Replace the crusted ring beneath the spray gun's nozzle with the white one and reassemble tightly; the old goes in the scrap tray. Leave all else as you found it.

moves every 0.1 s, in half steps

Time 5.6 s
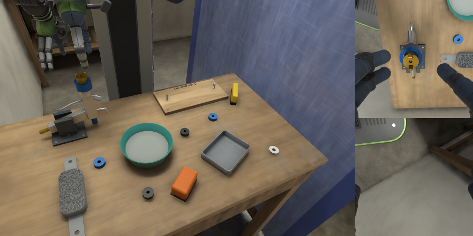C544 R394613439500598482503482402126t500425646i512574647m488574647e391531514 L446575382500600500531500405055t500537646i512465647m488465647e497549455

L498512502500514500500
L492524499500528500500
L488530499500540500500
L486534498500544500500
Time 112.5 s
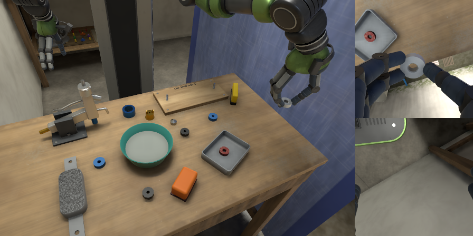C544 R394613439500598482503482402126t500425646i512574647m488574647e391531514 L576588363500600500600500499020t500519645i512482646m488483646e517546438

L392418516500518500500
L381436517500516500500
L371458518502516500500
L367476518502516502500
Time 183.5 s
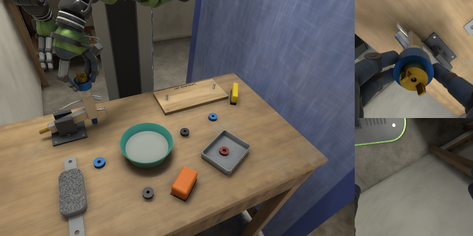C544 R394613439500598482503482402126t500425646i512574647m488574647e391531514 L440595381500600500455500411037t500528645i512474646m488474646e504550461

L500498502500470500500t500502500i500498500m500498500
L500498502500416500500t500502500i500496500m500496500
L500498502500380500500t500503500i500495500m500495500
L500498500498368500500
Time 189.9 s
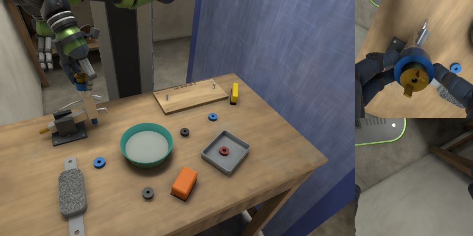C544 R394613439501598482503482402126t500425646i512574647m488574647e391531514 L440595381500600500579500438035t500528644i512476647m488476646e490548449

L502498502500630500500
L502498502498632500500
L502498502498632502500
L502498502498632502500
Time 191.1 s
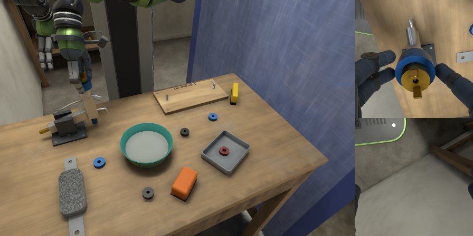C544 R394613439500598482503482402126t500425646i512574647m488574647e391531514 L440595381500600501523501403048t500534645i512469647m488470647e500549458

L500498500498366500500t500496501i500506500m500505500
L500498500498366498500t500496501i500506500m500505500
L500498500500374498500t500495500i500506500m500505500
L500498498500410498500t500494500i500506500m500505500
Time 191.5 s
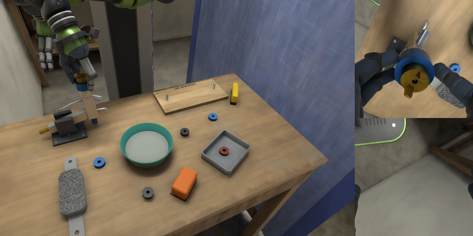C544 R394613439500598482503482402126t500425646i512574647m488574647e391531514 L440595381500600500585500447040t500531646i512474647m488474647e490548449

Li500506500m500505500
Lt500495499i500505499m500504499
L502500502500504500500t500484495i500513496m500511497
L502500500500544500500t500474490i500520492m500519493
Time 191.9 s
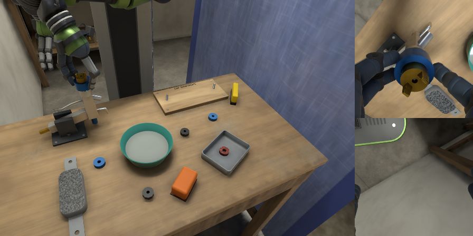C544 R394613439501598482503482402126t500425646i512574647m488574647e391531514 L440595381500600500590500457037t500529646i512475647m488475647e488547447

L502500500500588500500t500472488i500523491m500521492
L500498502500618500500t500473489
L500498502500630502500t500474490
L500498502498632502500i500522492
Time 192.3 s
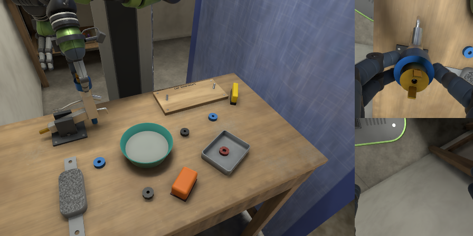C544 R394613439500598482503482402126t500425646i512574647m488574647e391531514 L440595381500600501541501409035t500528645i512476647m488476646e495549453

L500498502498632502500
L500498502498632502500
L500498502498626502500t500480493i500517494m500516495
L500496502498588502500t500493499i500506499m500505499
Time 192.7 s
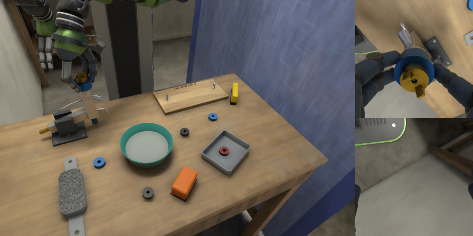C544 R394613439500598482503482402126t500425646i512574647m488574647e391531514 L440595381501600501466501406035t500528645i512476647m488476646e503550460

L500498502498540502500t500501500i500499500m500499500
L500498502500472502500t500502500i500498500m500498500
L500500502500418500500t500503500i500497500m500497500
L500500500500382500500t500503500i500496500m500496500
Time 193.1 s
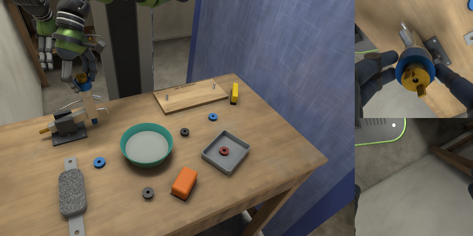C544 R394613439500598482503482402126t500425646i512574647m488574647e391531514 L440595381500600501484501401042t500532645i512473647m488473647e503550461

L500500500498370500500t500505500i500493500m500494500
L500498498498366500500t500505500
L500498498498366500500t500496500i500506499m500505500
L500498498500366500500t500495500i500506499m500505500
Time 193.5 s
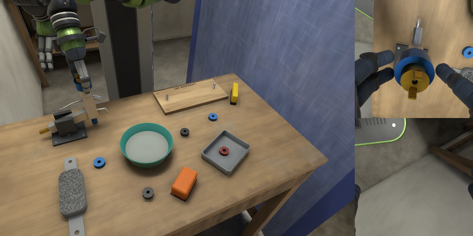C544 R394613439500598482503482402126t500425646i512574647m488574647e391531514 L440595381499600500551501414049t500535645i512469647m488469647e495549454

L500498500500374498500m500505500
L500498500500412498500t500495500i500505500m500505500
L500498500500454498500t500495500m500505500
Lt500499500i500499500m500501500
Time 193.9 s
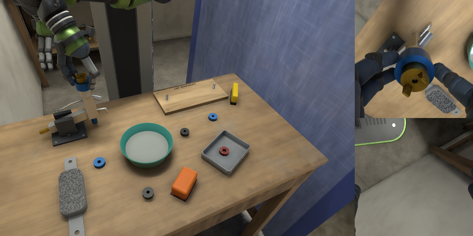C544 R394613439501598482503482402126t500425646i512574647m488574647e391531514 L440595381500600500590500457038t500530646i512475647m488475647e488547447

Lt500490497i500507498m500508498
Lt500479493i500515495m500516495
L502498500500508500500t500472489i500521493m500522492
L500498502500544500500t500474490
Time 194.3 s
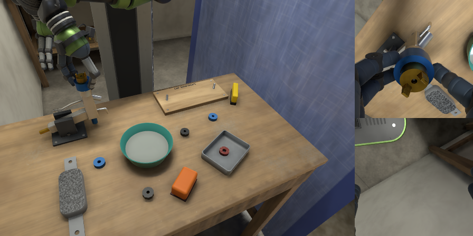C544 R394613439500598482503482402126t500425646i512574647m488574647e391531514 L440595381500600500589500455035t500528644i512476646m488476646e488547447

L500498502500588500500t500474490i500521493m500522492
L500498502500618500500
L502498502498630500500
L502498502498632500500
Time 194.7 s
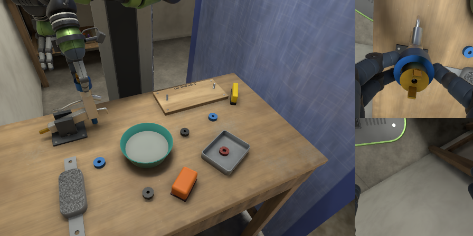C544 R394613439500598482503482402126t500425646i512574647m488574647e391531514 L440595381500600501541501409035t500528644i512476646m488476646e495549453

L502498502498632502500
L502498502500632502500
L500498502498626502500t500480493i500516495m500517495
L500498500498588502500t500493499i500506499m500506499
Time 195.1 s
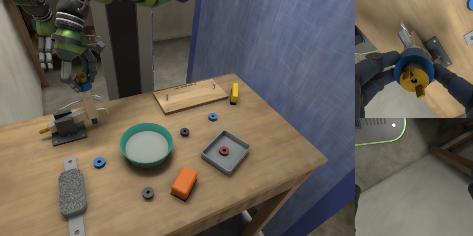C544 R394613439501598482503482402126t500425646i512574647m488574647e391531514 L440595381501600501473501404035t500528644i512476646m488476646e503550460

L500498500498540502500t500501500i500499500m500499500
L502498502500472502500t500502500i500498500m500498500
L500500502500418500500t500503500i500497500m500497500
L500500502500382500500t500503500i500496500m500496500
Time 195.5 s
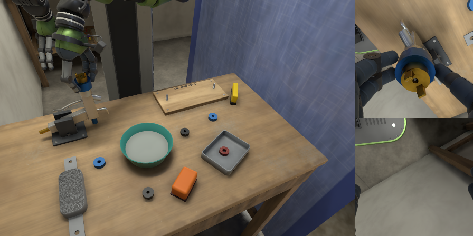C544 R394613439500598482503482402126t500425646i512574647m488574647e391531514 L440595381500600501484501401042t500532645i512473646m488473647e503550461

L500500500498370500500t500504500i500494500m500494500
L500498498498366500500t500505500
L500498498498366500500t500497501i500505500m500505500
L500498500498366500500i500505500m500505500
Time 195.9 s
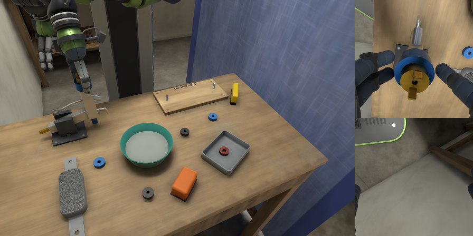C544 R394613439500598482503482402126t500425646i512574647m488574647e391531514 L440595381499600500560501420045t500533645i512471646m488471647e495549454

L500498500500374498500i500505500m500505500
L500498500500412498500t500495500i500505500m500505500
L500498500500454498500t500494500m500505500
Lt500499500i500499500m500502500
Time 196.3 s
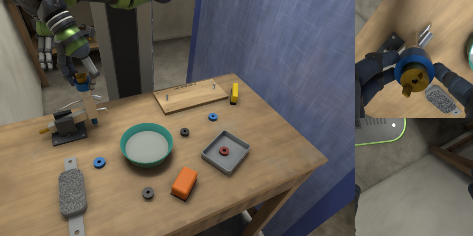C544 R394613439501598482503482402126t500425646i512574647m488574647e391531514 L440595381500600500590500457038t500530646i512475647m488475647e488547447

L502498500500504500500t500489497i500507498m500508498
L502500500500544500500t500479492i500515495m500516495
L502500502502588500500t500471488i500522492m500522492
L500498502500618500500t500473489
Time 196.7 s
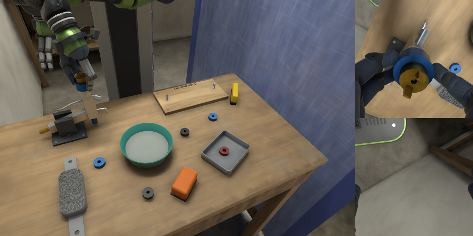C544 R394613439501598482503482402126t500425646i512574647m488574647e391531514 L440596381500600500579500439035t500527645i512475646m488476647e490548449

L500498502500630500500i500522493m500522492
L500498502498632502500
L502498502498634502500
L502498502498634502500
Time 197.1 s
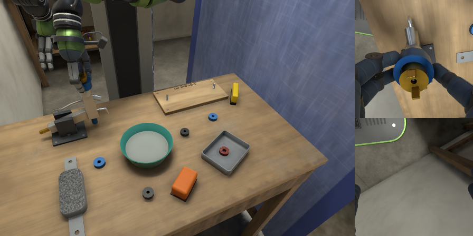C544 R394613439500598482503482402126t500425646i512574647m488574647e391531514 L440596381500600501502501400034t500527645i512476646m488476646e499549457

L502496502498626502500t500480493i500517495m500517495
L500496502498588502500t500493499i500506499m500506499
L500498502498540502500t500501500i500499500m500499500
L502498502498474502500t500502500i500498500m500498500
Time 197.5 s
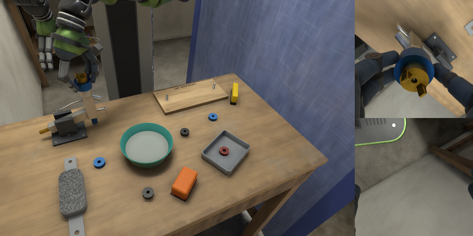C544 R394613439500598482503482402126t500425646i512574647m488574647e391531514 L440595381500600500458500409038t500529645i512474647m488474647e504550461

L502500502500418502500t500502500i500497500m500497500
L500500500500384500500t500503500i500496500m500496500
L500500500500370500500t500504500i500494500m500494500
L498498498498366500500t500505500
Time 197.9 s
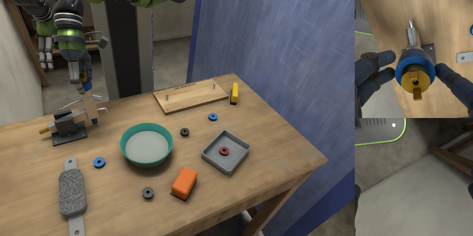C544 R394613439500598482503482402126t500425646i512574647m488574647e391531514 L441596381500600501523501403047t500534645i512469647m488470647e500549458

L498498498498366500500t500496500i500505500m500506500
L498498500498366498500t500495500i500505500m500506500
L500498500500374498500i500505500m500506500
L500496500500412498500t500495500i500505500m500506500
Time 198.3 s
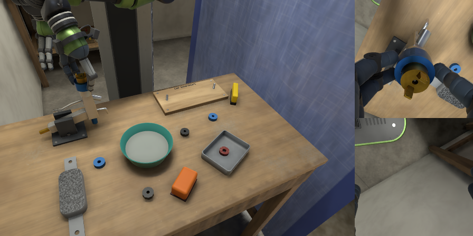C544 R394613439500598482503482402126t500425646i512574647m488574647e391531514 L440596381499600500580500440040t500531645i512473647m488474647e490548449

L502498500500454498500t500500501i500505500m500501500
Lt500499500i500501500m500502499
Lt500489497i500507498m500509497
Lt500478492i500515495m500517494
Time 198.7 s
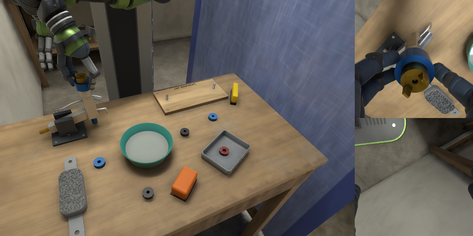C544 R394613439501598482503482402126t500425646i512574647m488574647e391531514 L440595381500600500591499458037t500530646i512475647m488475647e487547447

L502498500500508500500t500472489i500521492m500523492
L502498500500544502500
L500498502500586502500i500522492m500523492
L500498502500618500500
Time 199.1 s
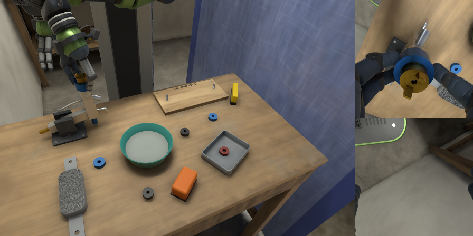C544 R394613439501598482503482402126t500425646i512574647m488574647e391531514 L440596381500600500573501432034t500528645i512476646m488476646e490548449

L500498502500630500500
L502498502498632500500
L502498502498632502500
L502498502498634502500
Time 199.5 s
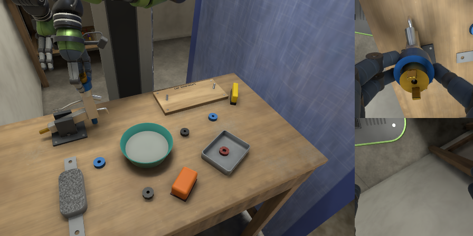C544 R394613439500598482503482402126t500425646i512574647m488574647e391531514 L440596381500600501513501401034t500527645i512476646m488476646e499549457

L500496502498626502500t500480493i500516495m500517495
L500496500498588502500t500493499i500506499m500506499
L500498500498540502500t500501500i500499500m500499500
L502498502500472502500t500502500i500498500m500498500
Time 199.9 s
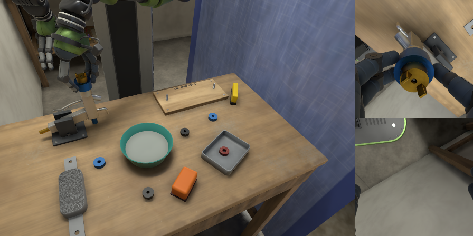C544 R394613439500598482503482402126t500425646i512574647m488574647e391531514 L440595381500600500458500409038t500529645i512474647m488474647e504550461

L500500502500418500500t500503500i500497500m500497500
L500500502500382500500t500503500i500496500m500496500
L500500500498370500500t500505500i500494500m500494500
L500498498498366500500t500505500
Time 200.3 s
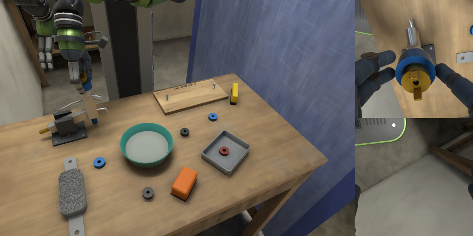C544 R394613439500598482503482402126t500425646i512574647m488574647e391531514 L440596381500600501523501403048t500534645i512469647m488470647e500549458

L500498498498366500500t500496501i500505500m500506500
L500498500500366500500t500496501i500505500m500506500
L500498500500374498500t500495500i500505500m500506500
L500498500500412498500t500495500i500505500m500506500
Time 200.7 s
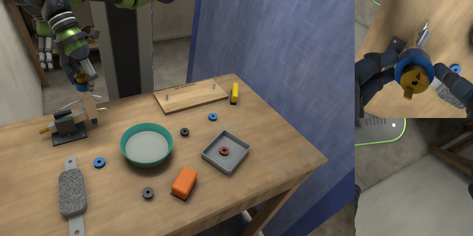C544 R394613439500598482503482402126t500425646i512574647m488574647e391531514 L440596381499600500580501440040t500531646i512473647m488474647e490548449

L500498500500454498500t500498500i500505500m500501500
Lt500495499i500503499m500504499
L502498500500504500500t500485495i500511497m500512496
L502500500500544500500t500475491i500518494m500520493
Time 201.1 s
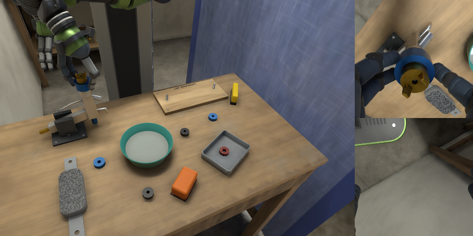C544 R394613439500598482503482402126t500425646i512574647m488574647e391531514 L440596381500600500589500455036t500528645i512475647m488476647e488547447

L502498502500588500500t500472489i500521492m500522492
L502498502500618500500i500522492m500523492
L502498502500630500500
L502498502498632500500
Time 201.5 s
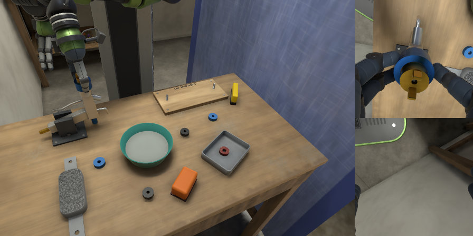C544 R394613439501598482503482402126t500425646i512574647m488574647e391531514 L440596381500600501541501409034t500528645i512476646m488476647e495549453

L502498502498634502500
L502498502498634502500
L500498502498626502500t500479493i500517495m500517495
L500496500498588502500t500493499i500506499m500506499
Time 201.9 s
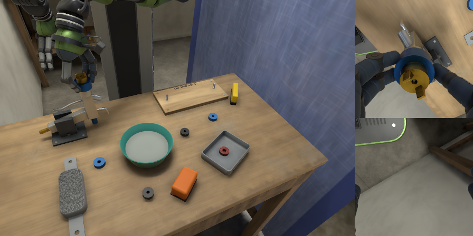C544 R394613439500598482503482402126t500425646i512574647m488574647e391531514 L440596381501600501466501406035t500528645i512476646m488476647e503550460

L500498500498540502500t500501500i500499500m500499500
L502498502500472502500t500502500i500498500m500498500
L500500502500418500500t500503500i500497500m500497500
L500500500500382500500t500503500i500496500m500496500
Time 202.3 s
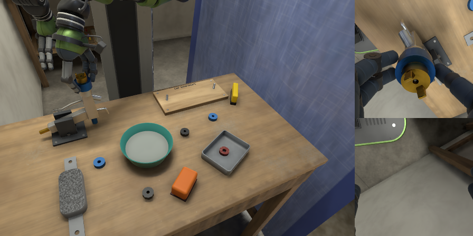C544 R394613439500598482503482402126t500425646i512574647m488574647e391531514 L440596381500600501475501403041t500531645i512473647m488474647e503550461

L500500500498370500500t500505500i500494500m500493500
L500498498498366500500t500505500
L498498500498366500500t500496501i500505500m500506500
L500498500498366500500t500495501i500505500m500506500
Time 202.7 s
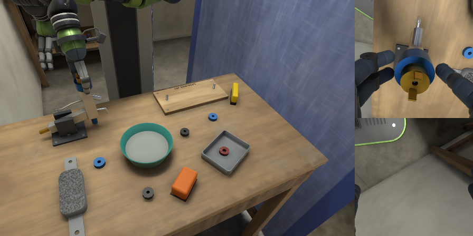C544 R394613439500598482503482402126t500425646i512574647m488574647e391531514 L440596381499600500560501420045t500533646i512471647m488471647e495549454

L500498500500374498500t500495500i500505500m500506500
L500498498500412498500t500494500i500505500m500506500
L500498498500454498500t500499500i500505500m500503500
L502498500t500495499i500504499m500505499
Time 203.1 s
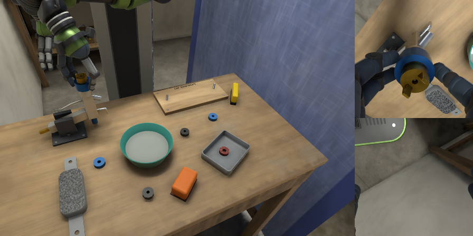C544 R394613439501598482503482402126t500425646i512574647m488574647e391531514 L440596381500600500590500457038t500530646i512475647m488475648e488547447

Lt500484495i500512496m500512496
Lt500474490i500519493m500520493
L502498502500508500500t500472489i500522492m500522492
L502498502500546500500i500523492m500523492
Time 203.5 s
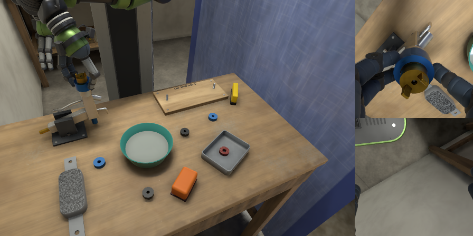C544 R394613439500598482503482402126t500425646i512574647m488574647e391531514 L440596381500600500589500455035t500528645i512476647m488476647e488547447

L500498502500588500500
L502498502500618500500
L502498502500628500500
L502498502500632500500
